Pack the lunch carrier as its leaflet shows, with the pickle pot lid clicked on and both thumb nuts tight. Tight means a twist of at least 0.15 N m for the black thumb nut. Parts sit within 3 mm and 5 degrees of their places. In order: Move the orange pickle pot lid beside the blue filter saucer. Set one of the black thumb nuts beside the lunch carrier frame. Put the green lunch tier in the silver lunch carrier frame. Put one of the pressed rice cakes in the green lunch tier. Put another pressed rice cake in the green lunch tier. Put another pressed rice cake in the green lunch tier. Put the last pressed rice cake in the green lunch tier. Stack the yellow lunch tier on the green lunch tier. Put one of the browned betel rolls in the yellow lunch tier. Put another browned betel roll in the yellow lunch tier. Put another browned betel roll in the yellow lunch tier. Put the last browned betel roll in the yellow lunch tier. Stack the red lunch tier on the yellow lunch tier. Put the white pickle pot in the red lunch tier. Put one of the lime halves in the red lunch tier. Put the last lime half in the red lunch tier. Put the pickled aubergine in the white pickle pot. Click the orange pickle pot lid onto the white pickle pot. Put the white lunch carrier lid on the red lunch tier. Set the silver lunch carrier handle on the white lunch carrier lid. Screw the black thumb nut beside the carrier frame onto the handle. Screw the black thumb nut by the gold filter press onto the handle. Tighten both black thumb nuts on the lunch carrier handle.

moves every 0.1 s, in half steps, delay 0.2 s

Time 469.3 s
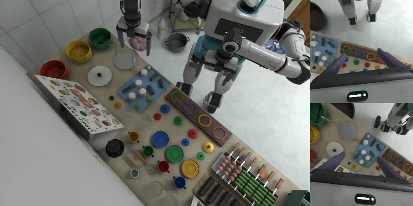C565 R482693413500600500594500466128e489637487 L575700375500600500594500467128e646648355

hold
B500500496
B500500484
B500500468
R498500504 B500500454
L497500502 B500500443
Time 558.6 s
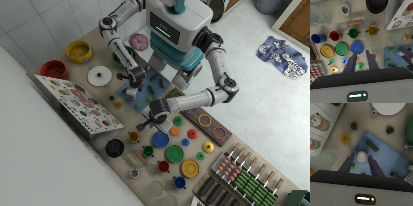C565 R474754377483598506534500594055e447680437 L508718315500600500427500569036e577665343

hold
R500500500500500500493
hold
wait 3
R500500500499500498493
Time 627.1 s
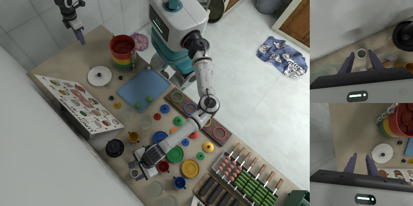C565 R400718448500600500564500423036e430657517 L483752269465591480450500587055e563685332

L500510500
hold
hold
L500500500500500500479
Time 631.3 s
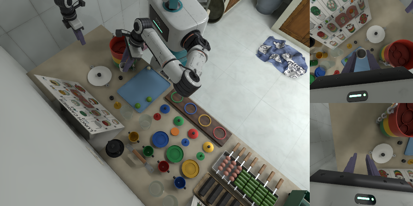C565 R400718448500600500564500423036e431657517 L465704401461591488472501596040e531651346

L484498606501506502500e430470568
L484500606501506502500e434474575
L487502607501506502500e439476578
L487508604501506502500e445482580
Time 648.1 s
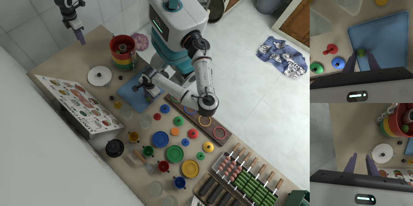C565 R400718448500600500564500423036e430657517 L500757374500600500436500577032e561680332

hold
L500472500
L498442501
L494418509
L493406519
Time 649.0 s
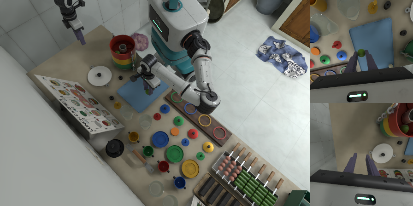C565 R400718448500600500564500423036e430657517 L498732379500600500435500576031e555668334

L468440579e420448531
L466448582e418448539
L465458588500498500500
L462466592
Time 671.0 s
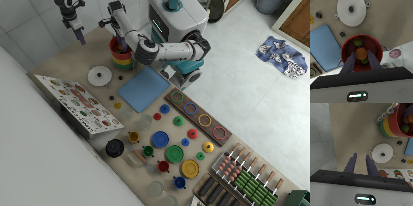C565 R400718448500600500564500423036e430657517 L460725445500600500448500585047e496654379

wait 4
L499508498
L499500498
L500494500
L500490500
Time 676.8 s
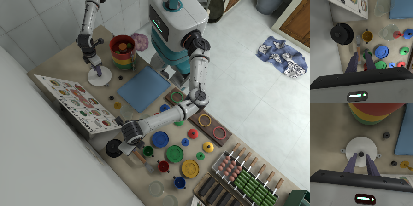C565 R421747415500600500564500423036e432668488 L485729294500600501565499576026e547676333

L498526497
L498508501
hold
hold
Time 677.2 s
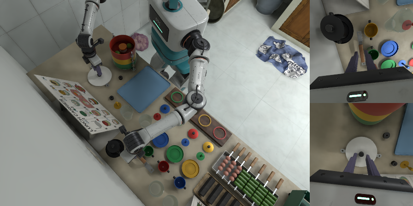C565 R421747415500600500564500423036e432668488 L486738290500600500569500572026e547678333

hold
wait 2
R500524500
R500546500
R500544500
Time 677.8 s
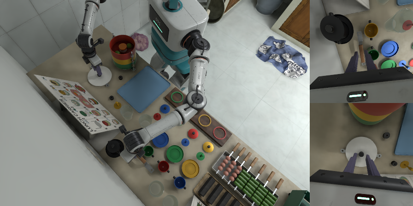C565 R421748414500600500564500423036e432670488 L486738291500600500569500572026e547678333

R500530500e500510493
R500516500
hold
hold
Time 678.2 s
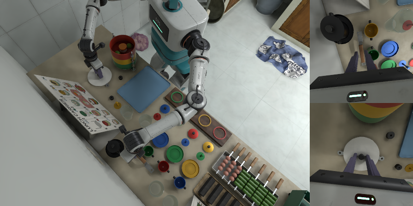C565 R421756415500600500564500423036e432673487 L486738291500600500569500572026e547678333

R498500501500500500464
hold
R500500500
hold
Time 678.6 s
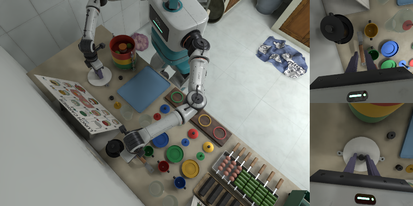C565 R421757415500600500564500423034e432673487 L486738291500600500569500572026e547678333

hold
hold
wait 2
R500472500
R500440500
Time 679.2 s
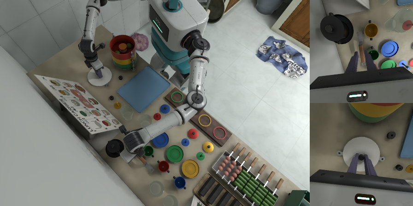C565 R421757415500600500564500423023e432673487 L485738291500600500569500572026e547678333

R503414501
R508400504500498500500e509448506
R511394509e512440511
R516394513
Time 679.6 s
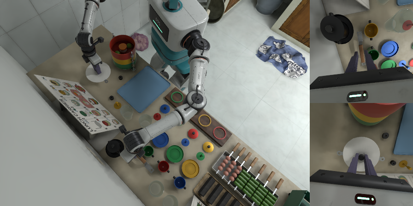C565 R422739415500600500565500424023e433664489 L485738291500600500569500572026e547678333

R522398519
R531402525
R543410532
R552420542502498499500e514452536
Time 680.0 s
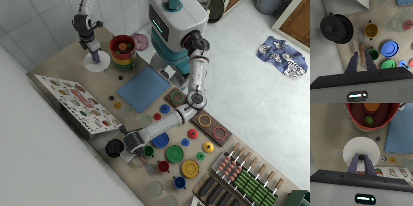C565 R427717419500600499565500424023e435653494 L485738291500600500569500572026e547678333

R562438550e514454546
R568456553
R561476549
R548492540
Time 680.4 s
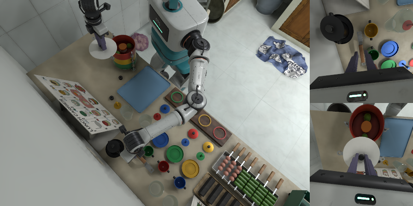C565 R440702429499600499565500424023e438644504 L486738291500600500569500572026e547678333

R541500533
R543502532
R554506541502498499500e505490533
R561514549e505490537
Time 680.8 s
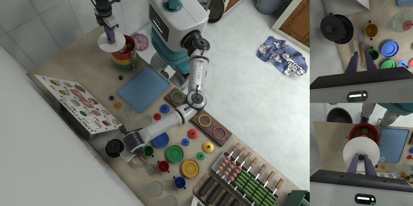C565 R450701438500600500565500424023e438642511 L485738291500600500569500572026e547678333

R546528537
R521536517
R505526504
hold
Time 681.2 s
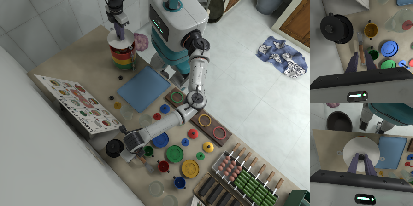C565 R460707445500600500566500425023e438642517 L486738291500600500569500572026e547678333

hold
hold
R500500500
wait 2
R503512501
R504524499499498498500
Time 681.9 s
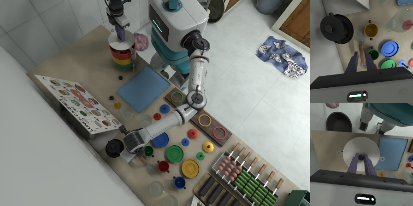C565 R460708445500600500566500425023e438642517 L486738291500600500569500572026e547678333

R502524499
R500516500
R500512500
R500510500
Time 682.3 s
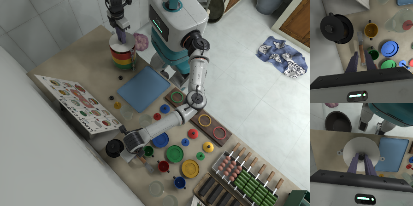C565 R460712445501600500567499426023e436644517 L485738291500600500569500572026e547678333

hold
R500510500
hold
hold
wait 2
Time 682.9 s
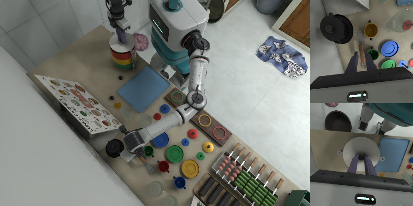C565 R460713445500600499567499426023e436645517 L486738291500600500569500572026e547678333

hold
R500494500
R500480500
R502480499
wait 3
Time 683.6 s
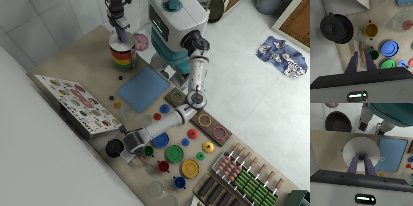C565 R461710445501600500567499426023e437644517 L486738291500600500569500572026e547678333

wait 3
R497508499
R494516499500502500500
R494518499
R497514499e500498500
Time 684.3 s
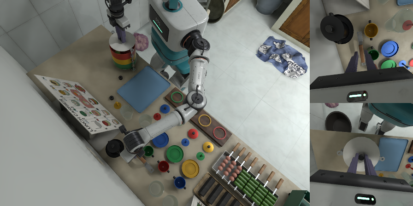C565 R460711445501600500567499425023e436645517 L486738291500600500569500572026e547678333

R500508500e503496501
hold
hold
hold
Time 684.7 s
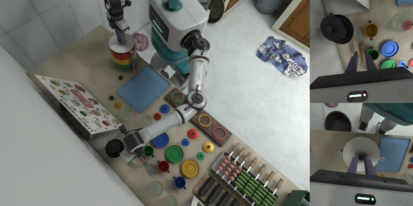C565 R460714445501600500566499425023e436645517 L486738291500600500569500572026e547678333

hold
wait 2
R500506500
R501512502
R501516502
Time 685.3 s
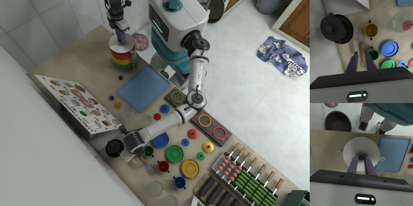C565 R460714445501600500566499425023e436645517 L486738291500600500569500572026e547678333

R498514501
R500508500
R500502500500500500513
hold
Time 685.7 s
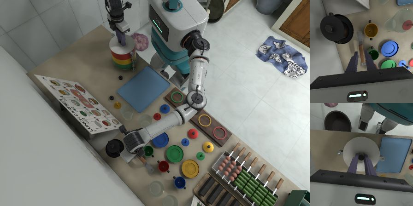C565 R459717445501600500566499425023e436646516 L485738291500600500569500572026e547678333

R500500500
hold
hold
hold
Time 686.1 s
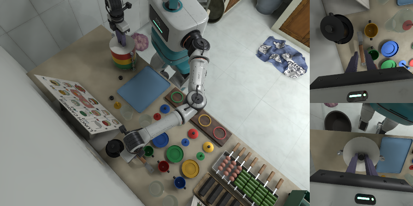C565 R460717445501600500566500425036e436646516 L485738291500600500569500572026e547678333

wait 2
R500474500 L500518500
R497446502500498500500 L502536499
R474438508500490500500 L502542499
R446444516500482500500 L500538500
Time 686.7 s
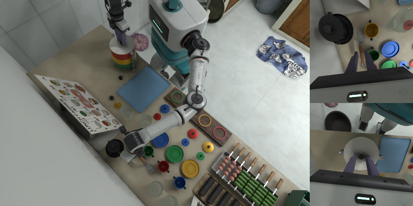C565 R459711445501600500566499425036e437644517 L486742291500600500569500572026e547680333

R420462524500478500500 L498528501
R408482527501476502500e493518533 L500520500500502500474
R404496529501476502500e492520532 L500512500
R403500528501476502500e490524525 L500504500
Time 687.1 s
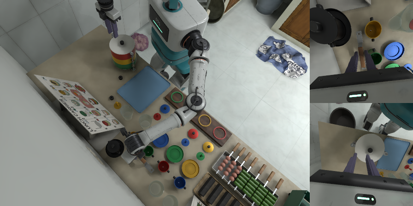C565 R443702450501600500578499437036e436647524 L486749291500600500570500572026e548682333

R402502529501476502500e492524520
R402504529501474502500e493522514
R402508529499474503500
R402512529499476503500
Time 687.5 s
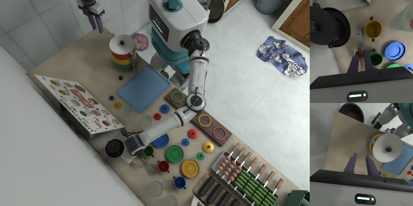C565 R422703456501600500588499453036e434652529 L486749291500600500570500571017e548683333

R402516529501476502500
R405524527501474502500
R417540523499474503500
R431552519501478504500
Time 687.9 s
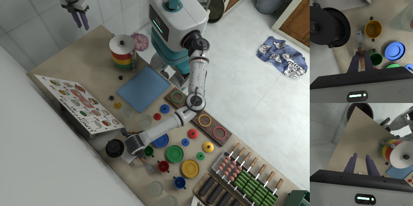C565 R400706463502600500596498471036e431658529 L486749291500600500570500571017e548683333

R457552511501486504500e494518502
R485544503499492503500e496512505
R499526498
hold
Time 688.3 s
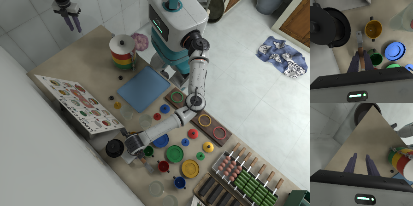C565 R391717466500600500598500482036e430662529 L486749291500600500570500571017e548682333

hold
hold
hold
L500468500
L500434500
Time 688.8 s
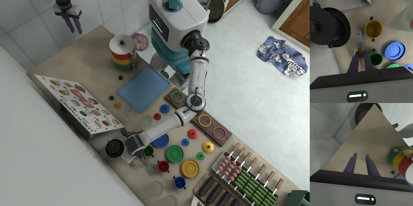C565 R391718466500600500598500483036e430663529 L486749291500600500570500571017e548682333

L500410500
L500398500
L500394500
L498394501
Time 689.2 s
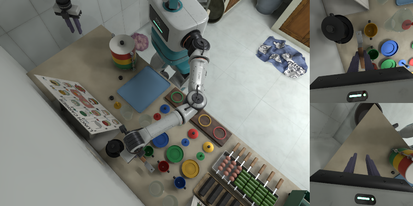C565 R391718466500600500598500483036e430663529 L486731290500600500570500571017e546676334

L500394500
L499396506
L495410532
L490428562e516464506
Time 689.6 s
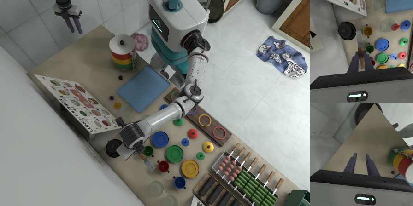C565 R391718466500600500598500483036e430663529 L485708291499600501570500571017e539665337

L486448584e530468502
L483464598500502500500e533470502
L482476603e530466506
L481482606e524462511
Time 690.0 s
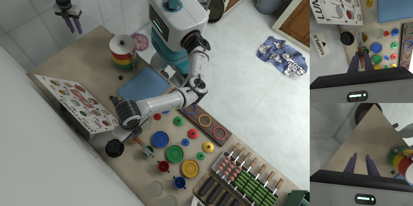C565 R391718466500600500598500482036e430663529 L482695308500600499570501571017e545658338

L481486606e514460515
L481490606503502501500e506468513
L479490607e495478511
L479492607e486482512
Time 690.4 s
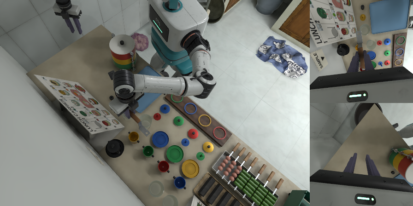C565 R391718466500600500598500483036e430663529 L479692331500600499571501570017e549650341

L479494607503502501500e480482513
L479494607e477480515
L479494607e472478519
L481496606502502499500e468478524
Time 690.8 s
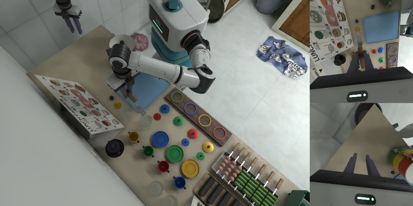C565 R391718466500600500598500483036e430663529 L474690354500600499572501569017e545645344

L479496607e463476527
L479496607e460476531
L481496606e461476535
L481496606503502501500e459476539
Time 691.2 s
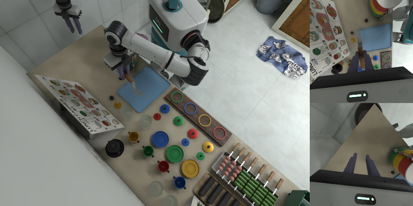C565 R391718466500600500598500483036e430663529 L470689378500600499572501569017e537640350

L480496604e456476543
L480498604e455476549
L481498606500502500500
L481500606
